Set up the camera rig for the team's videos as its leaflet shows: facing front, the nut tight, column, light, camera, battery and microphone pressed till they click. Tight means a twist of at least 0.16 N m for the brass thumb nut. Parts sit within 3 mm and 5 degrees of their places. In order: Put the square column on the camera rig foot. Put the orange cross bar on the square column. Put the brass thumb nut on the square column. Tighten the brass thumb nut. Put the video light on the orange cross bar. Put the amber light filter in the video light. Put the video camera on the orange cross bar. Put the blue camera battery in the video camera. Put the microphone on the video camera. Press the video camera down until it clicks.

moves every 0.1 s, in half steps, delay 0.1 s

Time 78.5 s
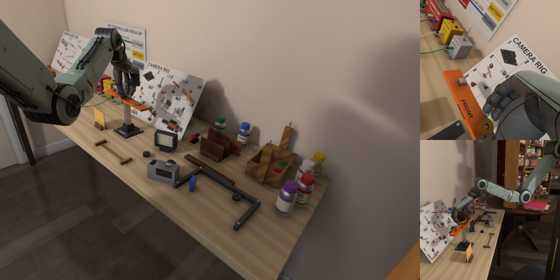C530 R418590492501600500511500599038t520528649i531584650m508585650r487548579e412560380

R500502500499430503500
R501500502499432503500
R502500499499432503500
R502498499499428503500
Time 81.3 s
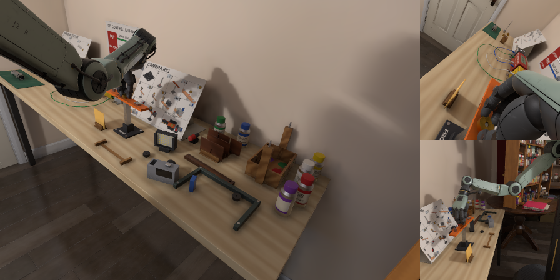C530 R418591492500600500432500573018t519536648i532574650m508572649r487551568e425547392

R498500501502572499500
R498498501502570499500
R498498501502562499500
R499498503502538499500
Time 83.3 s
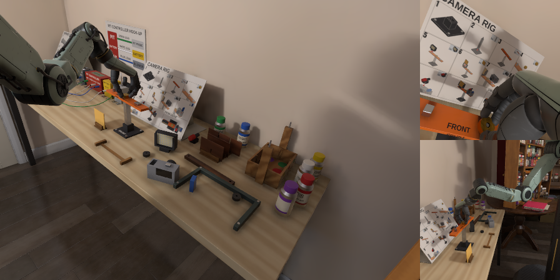C530 R418591492500600500587500550017t516536648i532573649m508573649r487552567e401552389

R501498502500546500500
R500498504500554500500
R499498503498552501500
R501498502498534501500
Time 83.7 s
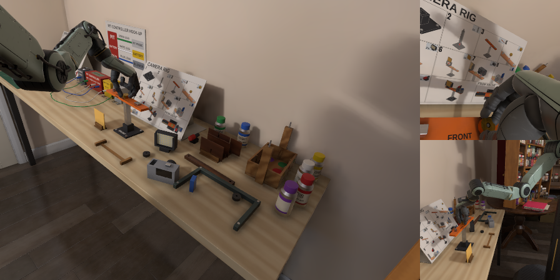C530 R418591492500600501598500521017t516537648i532572649m508574650r487552567e399545395

Rt513532487m499484493
hold
hold
R503498501500518500500t514532487i496485494
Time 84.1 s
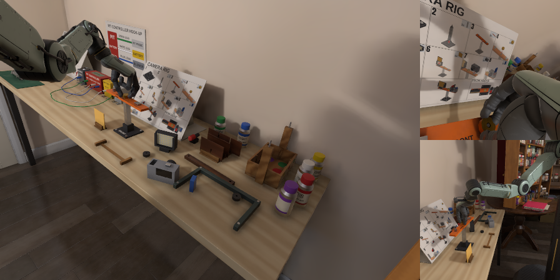C530 R418591492500600500599500511017t516537648i532572649m507574650r487552567e398540399

R503498501500536500500
R501498502500540500500
R502498499500530500500t515533487m500483493
hold
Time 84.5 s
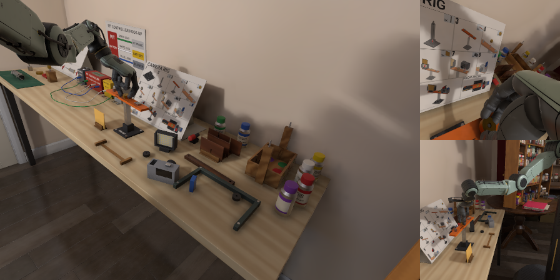C530 R418591492500600501599500490018t514537648i531572649m507576650r487552567e397531404

hold
Rt516530489i497487495m499483493
Rt508514497i498494498m499492497
Rt499500500i499500500m499500500
Rt500499500i500501500m500501500
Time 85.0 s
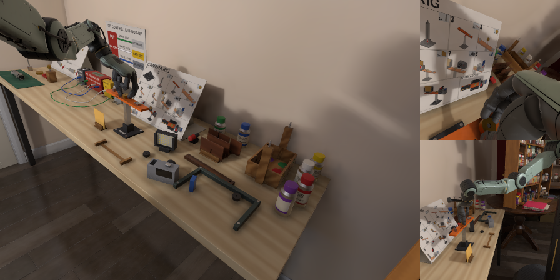C530 R418591492500600501599500487019t514535648i531572649m508576650r487552567e397529406

R501498497i500501500
Rt501501500m501501500
Rt501500500i500501500m500502500
Rt502496500i500506500m500505500r500499502
Rt505492500i500512500m500508500r500498506
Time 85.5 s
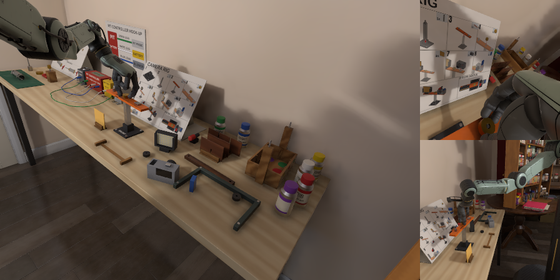C530 R418591492500600501599500486024t513533648i531574649m508578650r487552567e397528406

Rt506492500i499510500r500499506
Rt504497500r500499507
Rr500499506
Rr500499505
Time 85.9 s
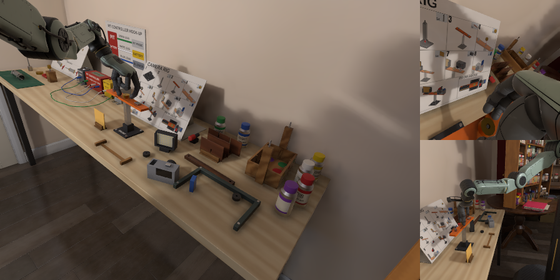C530 R418591492500600501599500486041t519525648i531585649m508585650r487550573e397528406

hold
R500498500
hold
hold
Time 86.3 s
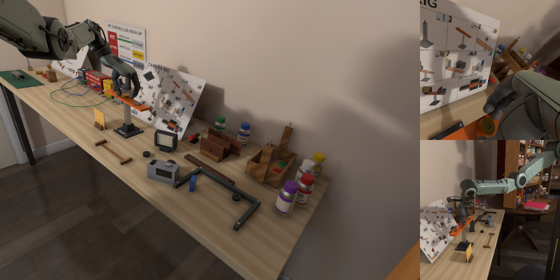C530 R418590492500600501599500486040t519526648i530586649m508585650r487549579e397528406

R499492498t500499500i500501500m500502499
R499484498t500498500i500502500
R502472499498500501500m500502500
R506464499497496504500
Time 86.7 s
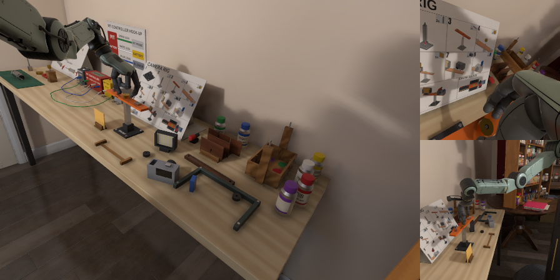C530 R418589492500600501599500486042t519526648i530587649m508587650r487549579e397529406

R519464497496488509500
R533472493494478515500
R549484489493466520500
R559496484492458523500
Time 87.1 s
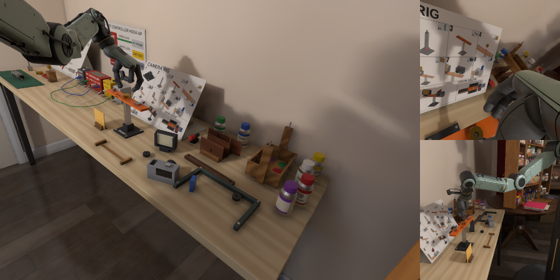C530 R421581491494600497600506495044t519524648i530588649m508588650r487549579e401532405

R565502478494452522500
R565502474497448520500
R566504466502446517500
R568504461507444512500
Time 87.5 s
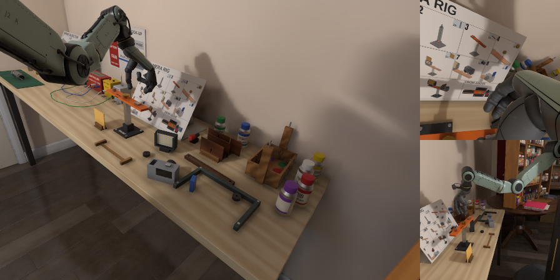C530 R434581486480597488593522530044t519524648i530588649m508588650r487549579e413542398

R567514456508444507500
R566526455510444501500
R564542451513444495500
R563556448518446490500
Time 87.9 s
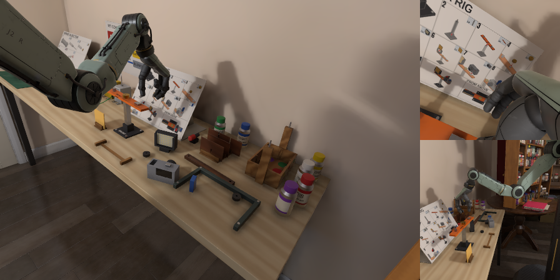C530 R447583478480597485574525563044t519524648i530588649m508588650r487549579e424554385

R558566443518450488500
R555570443520454487500
R545568453518464488500
R533560464515476490500
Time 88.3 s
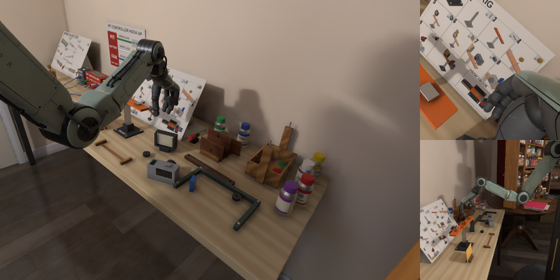C530 R463598466494600494540508591044t519524648i530588649m508588650r487549579e428568365

R518544479508488493500
R507528492503496496500
R499514498
R499506498
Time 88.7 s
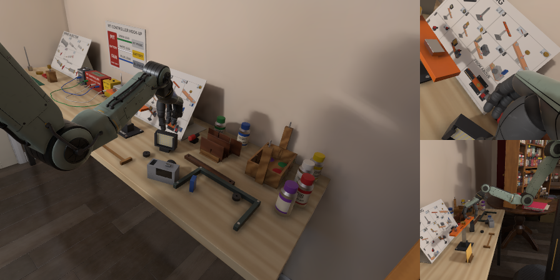C530 R468608461500600500529500596044t519524648i530588649m508588650r487549579e427572356

hold
hold
R500512500
R500526500t500501501m500498500
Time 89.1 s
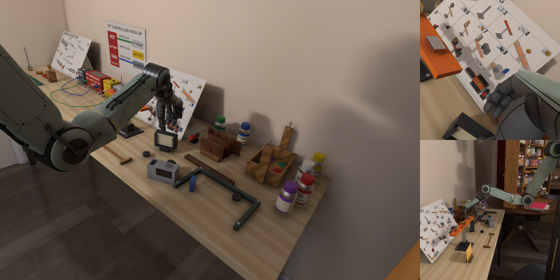C530 R468609461500600500529500596044t519524648i530588649m508588650r487549579e427572356

R499540498t500505501i500496501m500495500
R499546498m500495500
R499538498t500506500i500496500m500495500
R500522500t500506500i500494500m500495500
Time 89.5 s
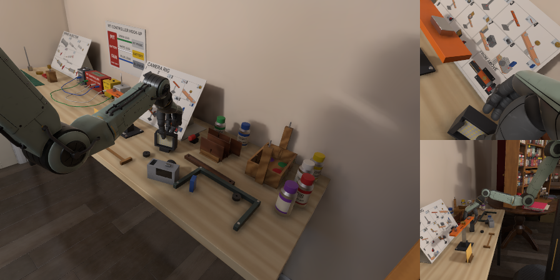C530 R468618461500600500529500596036t519529649i530584650m508583650r487549579e426573354

Rt500505500i500494500m500495500
R500502500t500505500i500494500m500494500
Rt500505500i500494500m500494500
Rt500501500i500494500m500494500
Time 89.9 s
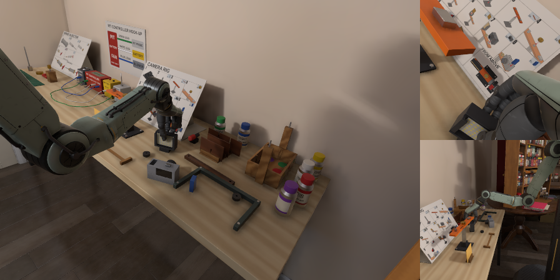C530 R468619461500600500529500596025t520534649i530578650m508577650r487549579e426573354

Rt500500499i500494499m500499499
Rt500507498i500497499m500497498
Rt501516496i499496498m499495498r500500497
Rt502522494i499494498m499492497
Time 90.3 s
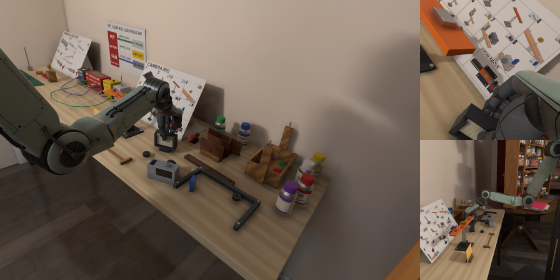C530 R468619461500600500529500596021t519534649i531574650m508574650r487549579e426573354

Ri499492497m499491497r500500496
Rm500491496r500500497
Rr500500497
R500492500r500500497
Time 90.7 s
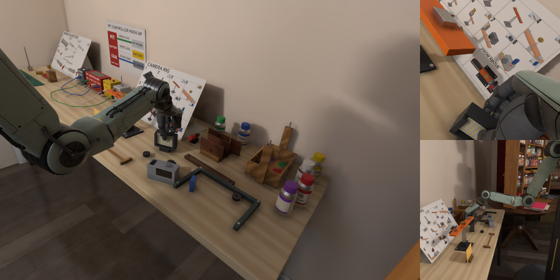C530 R468619461500600500529500596019t520537649i531574650m508574650r487549574e426573354

R502484504r500501497
R510478515
R517476527r500501497
R515474544498502501500
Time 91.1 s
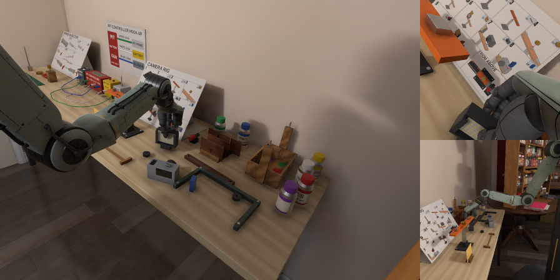C530 R469616463500600500529500596019t520536649i531574650m509574650r487550571e427572355

R509472559r500501497
R487464568496506502500
R463454575495510503500
R444444576494512501500
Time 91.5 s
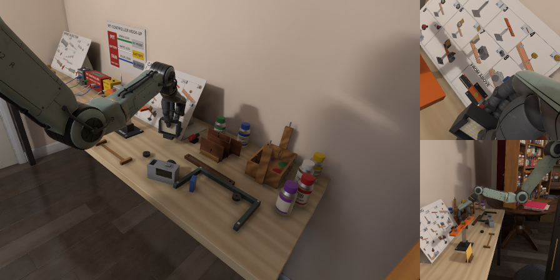C530 R469610476498600497533503594019t520537649i531574650m509574650r487551568e431566367

R431440574496514500500
R425440571496514500500
R423440567497514499500
R419440565500514500500
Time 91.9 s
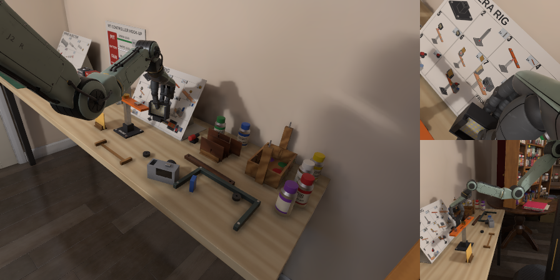C530 R453597492497600493542507590019t520537649i531574650m509574650r487551568e426556383

R417442561500516500500
R413440557501516497500
R411440553503516496500
R408442548504516498500
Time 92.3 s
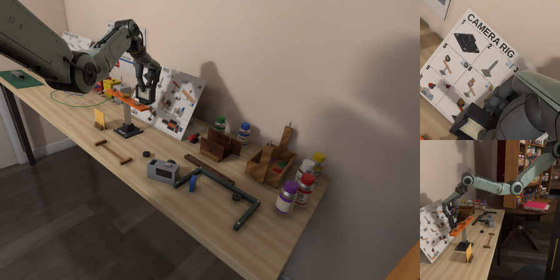C530 R435585505498600494553506585019t520537649i531574650m509574650r487551568e417544396

R407442542505514497500
R407444535505514497500
R409450525505514497500
R418462504506510499500
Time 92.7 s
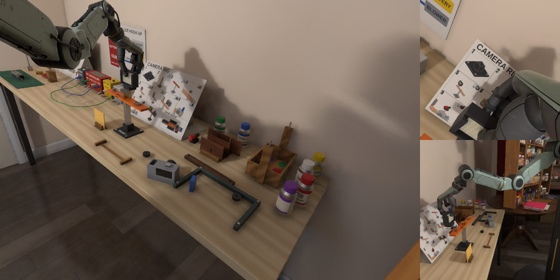C530 R414573514499600497563503578019t520537649i531574650m509574650r487551568e405533404

R431476483506508499500
R453492469
R471504468
R486512478
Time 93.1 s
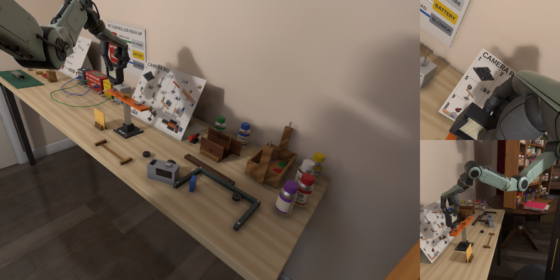C530 R402568512500600501567499575019t520537649i531574650m509574650r487551568e396534403

R492512489
R498506496
hold
hold
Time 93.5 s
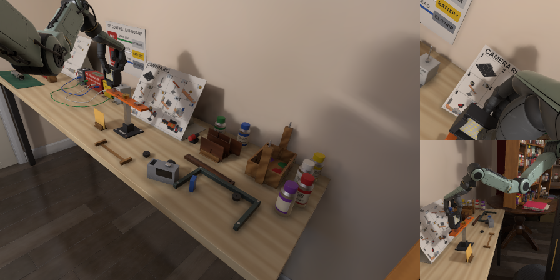C530 R399571509500600501566500575019t520537649i531574650m509574650r487551568e395537401

hold
hold
R499500498
R499502498497500499500
R501504497497502499500
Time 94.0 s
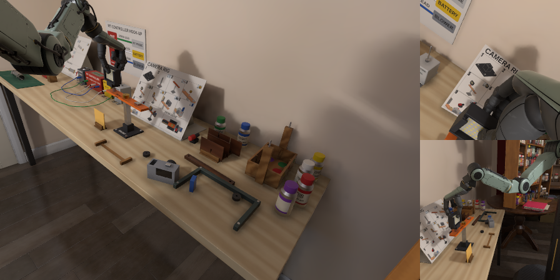C530 R400571509500600501566500575019t520537649i531574650m509574650r487551568e395537401

R501504497
R501504497499502498500
R501506497
R500508500
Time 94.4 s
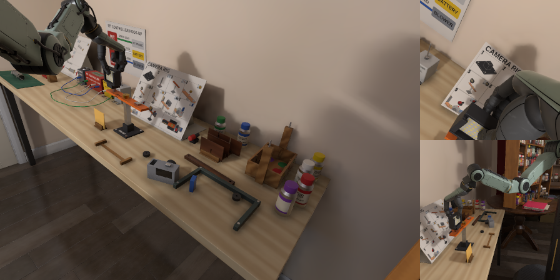C530 R400572508501600499567500574019t520537649i531574650m509574650r487551568e395537401

R500510500
R500508500
R501508497t503519494i498491497r500501500
R501508497
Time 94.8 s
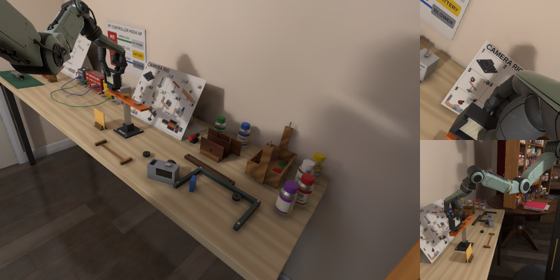C530 R400574508501600499568500574019t520537649i531574650m509574650r487551568e395537401

R500510500
R500512500
R500514500
R501518497
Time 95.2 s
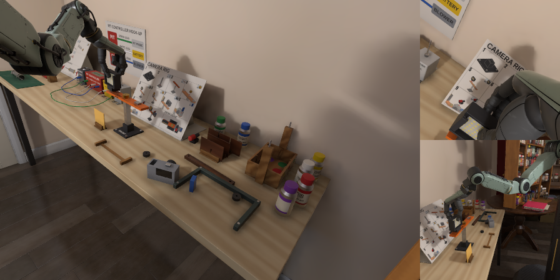C530 R400576508501600499568500574018t520537649i530574650m509574650r487552568e395537400

R500498500
hold
hold
hold
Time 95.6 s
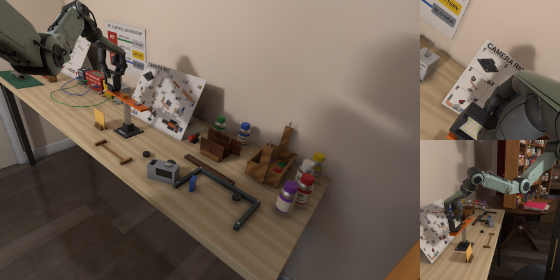C530 R400576508501600499568500574019t520537649i530574650m509574649r487552568e395537400

hold
hold
R497504499497500499500t502522493i499489497m499490496
R496510500495500496500t502527491i498486496m499488495
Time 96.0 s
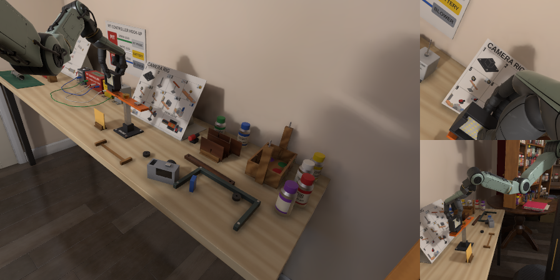C530 R400576508501600499568500574019t520537649i530574650m509574650r487552568e395537400

R496516502t502528490m499487494
R498522501498500496500i498486495m499487495
R499528498t503528490
R501532497497500499500
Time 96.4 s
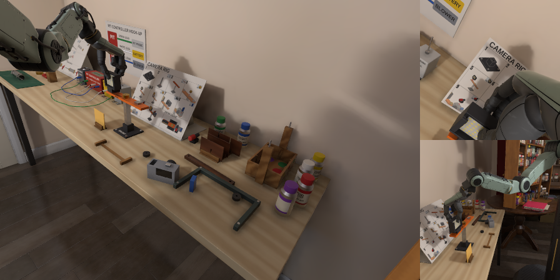C530 R399577509504600497567499574018t520537648i531574650m508574649r487552568e394535402

R501532497
hold
R500518496498498501500
R499512494499494503500
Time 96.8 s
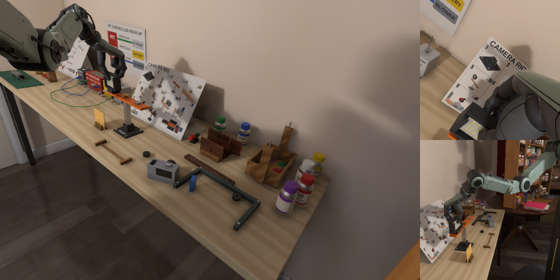C530 R399578508504600497567499574018t520537648i531574650m508574649r487552568e394535402

R498504492499492503500
R497496490499492503500
R498494492499494503500
R500496496
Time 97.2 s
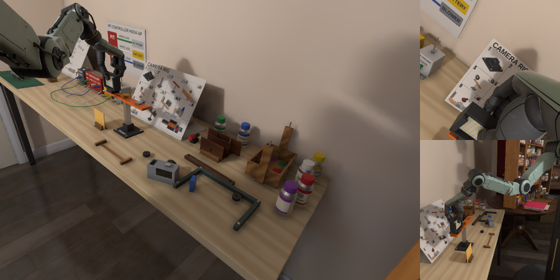C530 R398578507502600498563501577018t520537649i531574650m508574650r487552568e395539399

hold
hold
R500500500t502522493i498490497m499490496
Rt500507498i499497499m500496499
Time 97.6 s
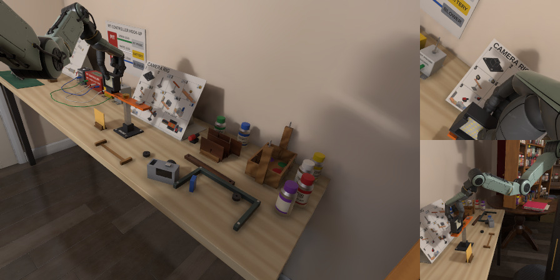C530 R398578507502600498563501578018t520537649i531574650m508574650r487552568e395539399

Rt500499500i500501500m500501500
hold
Ri500501500m500501500
Rt500500499i500501500m500501500
Rt500498500i500503500m500503500
Rt500494500i500506500m500508500r500499503
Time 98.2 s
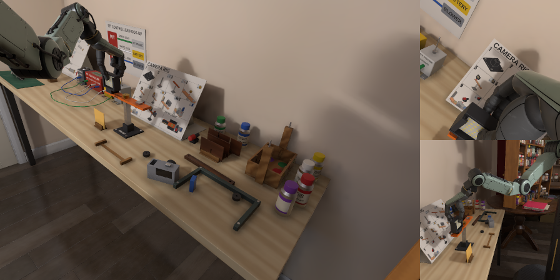C530 R398578507502600498563501578023t520534649i531576650m508576650r487552568e395539399

Rt500491500i500509500m500510500r500499506
Rt500492500i500508500m500508500r500499506
Rr500499506
Rr500498505
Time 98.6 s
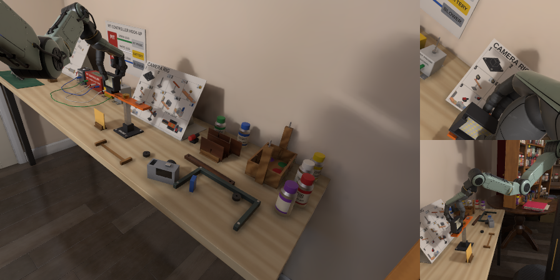C530 R398578507502600498563501578040t520526649i531585650m508586650r487551573e395539399

Ri500501500r500498505
hold
hold
R500496500
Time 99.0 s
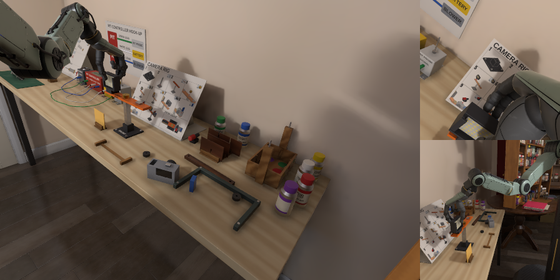C530 R398578507502600498563501578044t520525649i531587650m508587650r487548579e395539399

R500490500
R499478498
R497468495502500499500t500502500i500498500m500498500
R494460481503500496500t500505500i500495500m500494500
